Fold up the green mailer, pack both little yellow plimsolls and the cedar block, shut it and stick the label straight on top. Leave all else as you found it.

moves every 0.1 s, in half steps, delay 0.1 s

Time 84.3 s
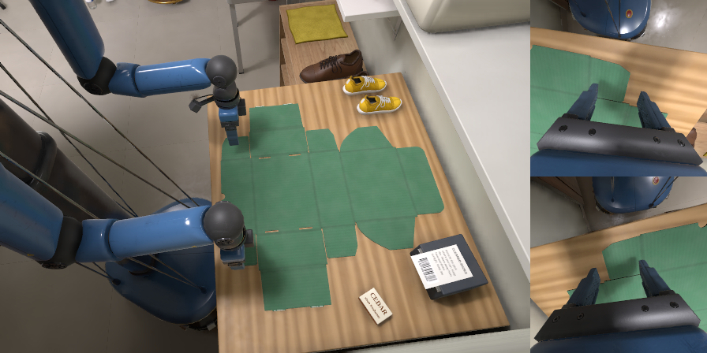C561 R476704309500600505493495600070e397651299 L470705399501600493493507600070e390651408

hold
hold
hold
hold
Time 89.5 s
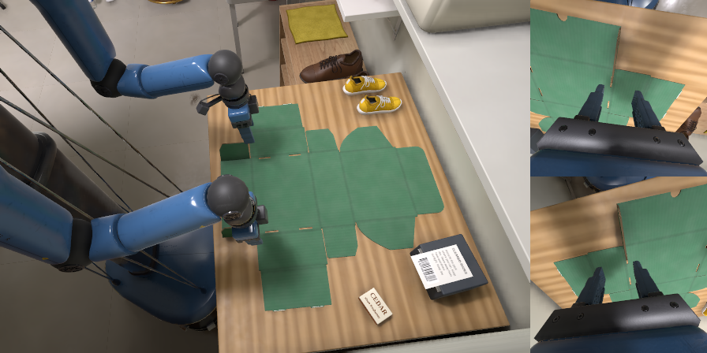C561 R491691317513599508492493599051e408651299 L486691390514599494494506600050e402652406

R602514484499500506505 L599514534501500507505
R598520486499500506500 L597520530499500506500
R599526489499500506505 L596526527499500506505
R599530493499500506500 L596532523500500504500
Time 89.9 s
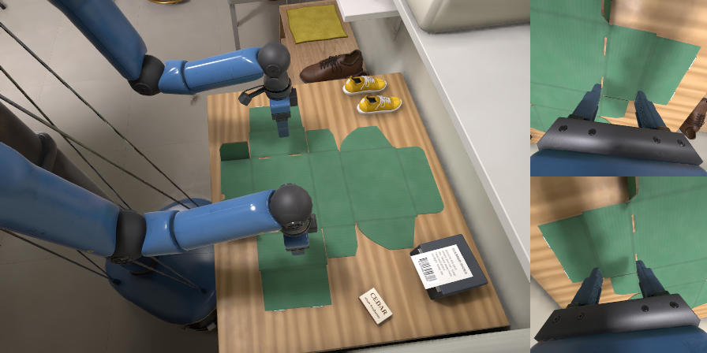C561 R515695313508599507492493599061e432647301 L509694397508600494494506600060e426648405

R596536496499502506504 L591536519502500505505
R579540499499500506500 L576540513501500507500
R560542501499500506500 L561542508499498506500
R548540502 L548540506498498504500
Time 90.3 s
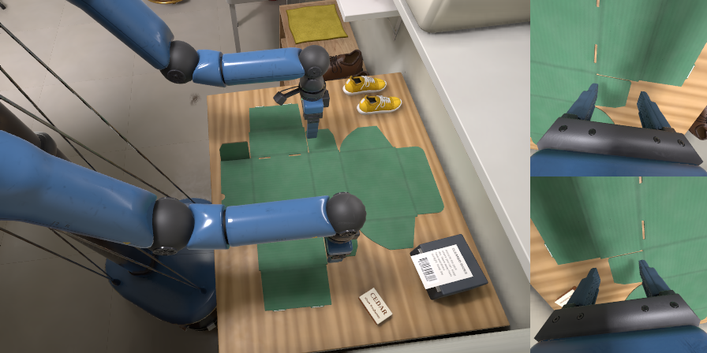C561 R535703312502600507492493599070e455637302 L529702402502600495493506600070e447639406

R526522502500500500500 L527524504
R506506501500500500500
hold
hold
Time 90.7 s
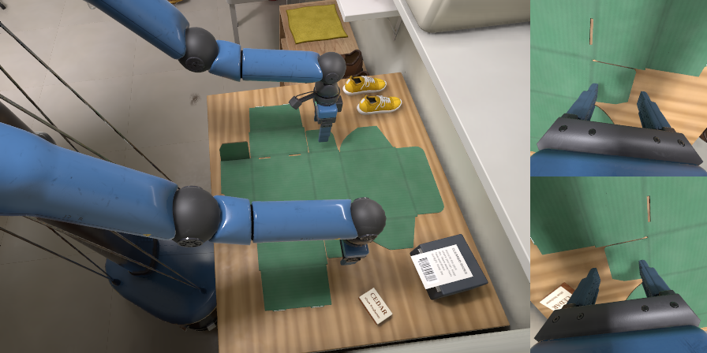C561 R542708312499600507493493600070e465629303 L536708403500600494493506600070e457632406

hold
hold
hold
R499500502
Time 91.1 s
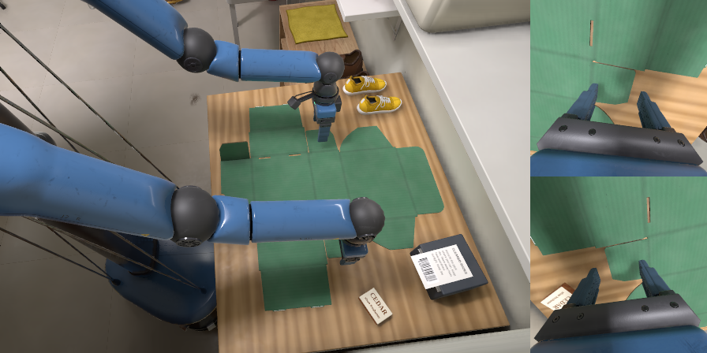C561 R542708312500600506493493600070e465629303 L535708403501600494493506600070e457632406

R499500502
hold
hold
hold
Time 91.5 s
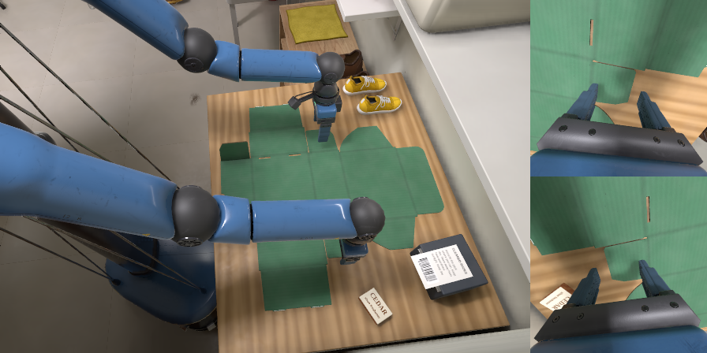C561 R542708312499600506493493600070e465629303 L535708403501600494493506600070e457632406

R499518506 L501518494
R501536512 L501536489502500501500
R501536512 L500538491
R501526507 L502528492
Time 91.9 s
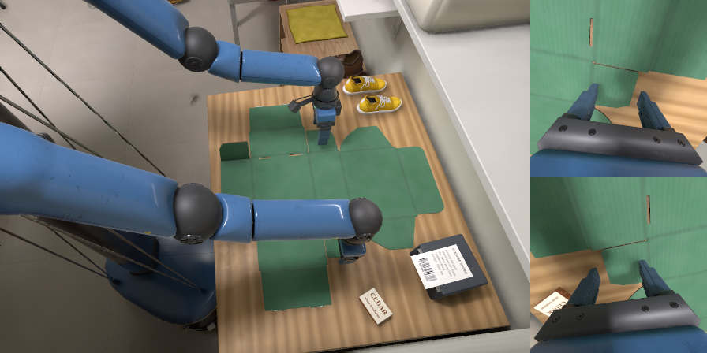C561 R542712314499600506493493600070e467627304 L535712401500600494492506600070e458631406

R498514508 L500514491
R499506511 L499504488
R498506513 L499504488
R498504513 L500504491
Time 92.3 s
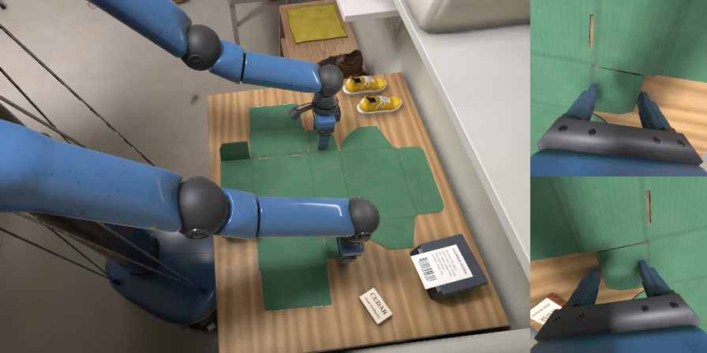C561 R542715315500600506493494600071e470624305 L535715400501600495493505600071e460629405

L501502494
R498502508 L500500496
R498496508 L500494496
R498490508 L501488494
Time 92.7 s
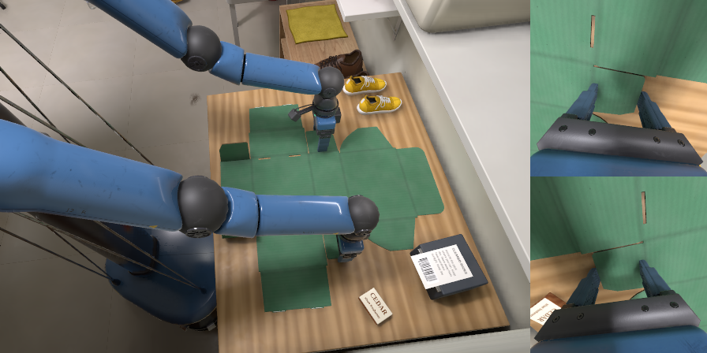C561 R542715316500600505493495600071e469625305 L535715399500600496492504600071e460630404

R498482508 L501482494
R498476508 L500478491
R498472513 L499474488
R497470514 L500470487
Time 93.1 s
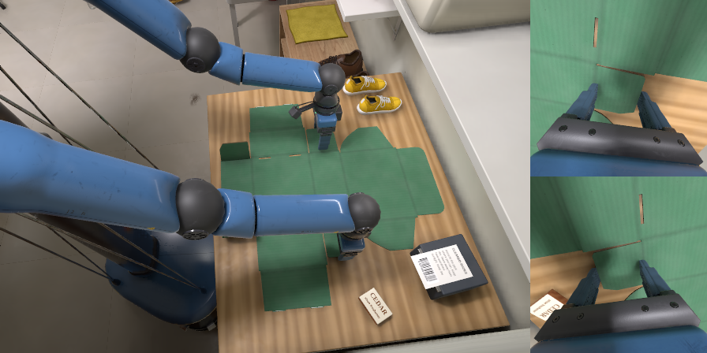C561 R542712316500600505493495600071e467627305 L536712399500600496492504600071e459631404

R497468519 L501466480
R497468523 L501466476
R497468528 L501468471
R496470531502498501487 L502472470496502500487
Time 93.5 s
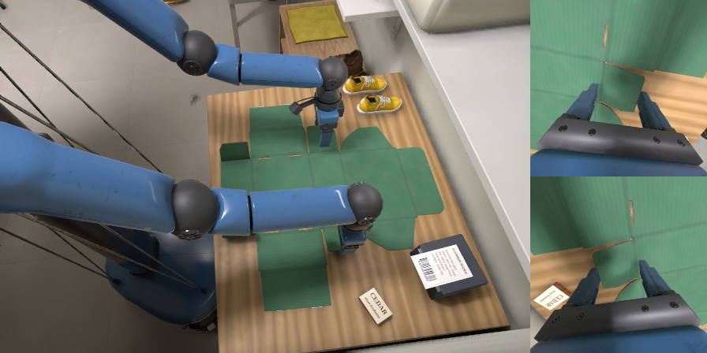C561 R542705319500600505493495600071e464629306 L536705396500600496492504600071e457632403

R496474531 L502476470
R497480530504500500473 L502480470496500500473
R497492528 L501492471
R497504530504500502460 L501506467496500500465
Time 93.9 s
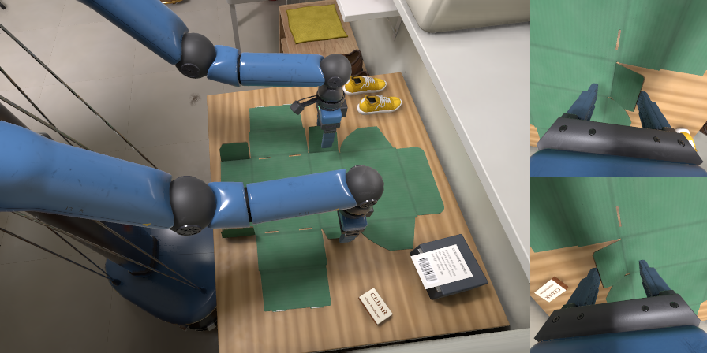C561 R541699324500600505493495600071e463630308 L536698391500600496492504600065e457632401

R496518540508498502500 L503520459491502500500
R497530547513498504500 L503532453486502502500
R495542555521500506500 L504542446479500503500
R496552558529500505500 L503550444472500502500
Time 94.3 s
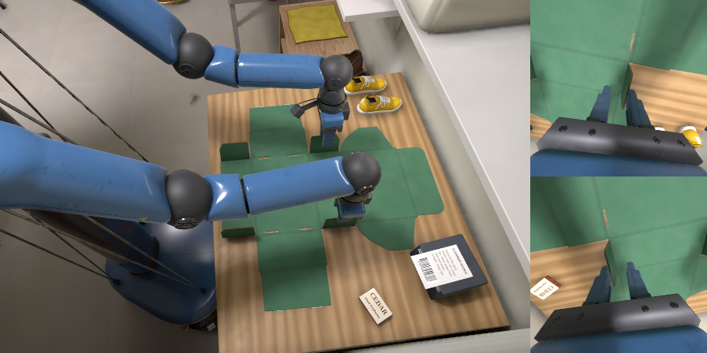C561 R540695331501600508492492599030e464628311 L537695384502600492493508599030e458630399

R496562549529500505500 L504562451470500501500
R497570538527500504500 L502570461472500502500
R505540536522500500500 L509540464477500497500
R497530523514500498500 L501530476487500496500
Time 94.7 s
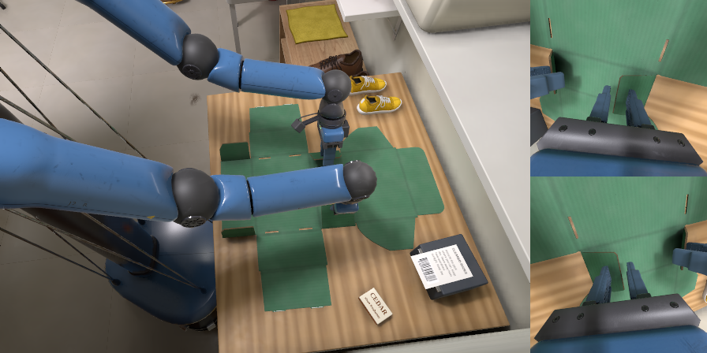C561 R540705343497596528493472596031e465628311 L538705372501596472493528596030e459630399

R492524516507500499500 L495524484495500497500
R493520510 L496520491
R498514504 L500516496
R503506499 L503506499
